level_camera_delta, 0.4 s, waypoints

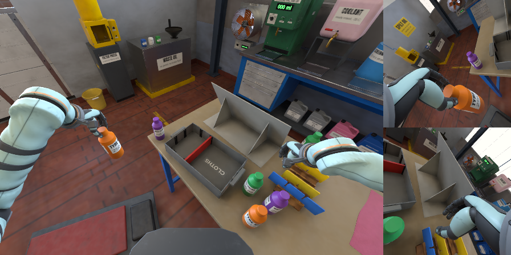R 323 448 268, -1 100 0, 23 0 97, 28, tips 12 19 104, 18 60 105, 3 60 105. L -308 370 336, 0 100 0, 9 0 -100, 23, tips 13 -22 104, 17 -58 106, 4 -56 105. Base. Head 0 45. Camera 1503, 0 72 69, 100 0 0

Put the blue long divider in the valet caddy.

R576519475500542499499t500500500i500500500m500499500 L500499500500500500485t502487497i500512497m500503499 B500500500
